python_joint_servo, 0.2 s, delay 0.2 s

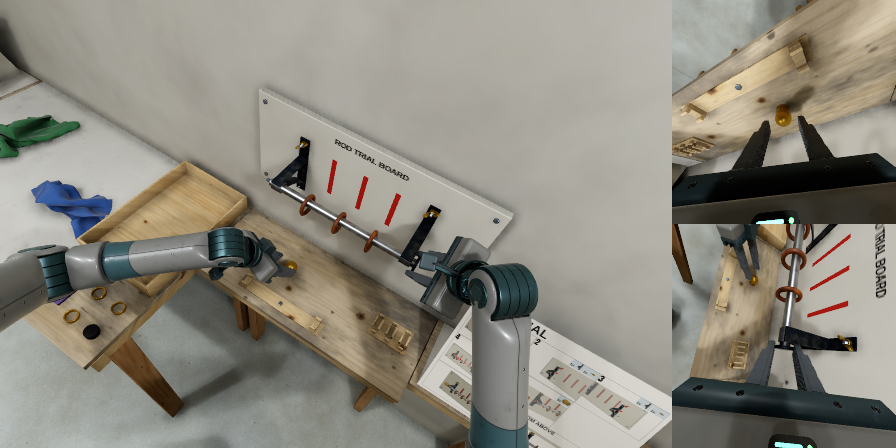R joints 47 21 -27 106 50 -95 125, 701 -99 318, 43 45 -78, 86 5 50, 33. L joints 28 36 -46 105 26 -67 32, 655 200 65, 55 -16 -82, 29 96 0, 52. Torso joints 909. Base. Camera 231 -115 951, 56 25 -79, 56 -82 14
right.servo_j([0.813, 0.367, -0.475, 1.850, 0.880, -1.658, 2.184])
right.gripper.move(0.033)
left.servo_j([0.485, 0.620, -0.803, 1.828, 0.458, -1.176, 0.552])
left.gripper.move(0.052)
torso.move(0.909)
base.move(0.000, 0.000, 0.000)

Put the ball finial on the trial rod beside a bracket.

right.servo_j([0.813, 0.366, -0.476, 1.848, 0.879, -1.658, 2.183])
right.gripper.move(0.023)
left.servo_j([0.493, 0.570, -0.818, 1.710, 0.440, -1.105, 0.520])
